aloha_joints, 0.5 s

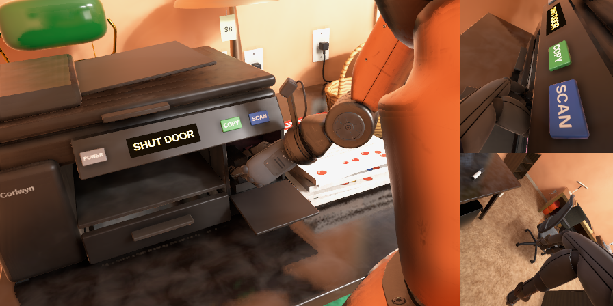R joints -35 40 6 111 -82 40 103, 454 91 331, 0 0 -100, 100 0 0, 81, tips 13 -10 103, 18 89 104, 3 90 105, -11 90 102. L joints 32 67 -42 108 -91 33 -75, 87 625 105, -11 93 -35, 85 27 44, 16, tips 12 -20 104, 13 -59 105, 5 -37 54, -8 -35 48. Torso joints 209. Camera -138 65 424, 31 84 -45, 92 -38 -8
[0.552, 1.165, -0.732, 1.879, -1.590, 0.568, -1.304, 0.19, 0.012, -0.020, 0.104, 0.013, -0.059, 0.105, 0.005, -0.037, 0.054, -0.008, -0.035, 0.048, -0.607, 0.703, 0.103, 1.932, -1.432, 0.704, 1.802, 1.00, 0.013, -0.010, 0.103, 0.018, 0.089, 0.104, 0.003, 0.090, 0.105, -0.011, 0.090, 0.102, 0.209]

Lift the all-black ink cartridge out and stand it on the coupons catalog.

[0.431, 1.116, -0.731, 2.084, -1.665, 0.601, -1.134, 0.00, 0.014, -0.033, 0.101, 0.014, -0.045, 0.102, 0.005, -0.038, 0.053, -0.008, -0.036, 0.047, -0.607, 0.703, 0.103, 1.932, -1.432, 0.704, 1.803, 1.00, 0.013, -0.010, 0.103, 0.018, 0.089, 0.104, 0.003, 0.090, 0.105, -0.011, 0.090, 0.102, 0.209]
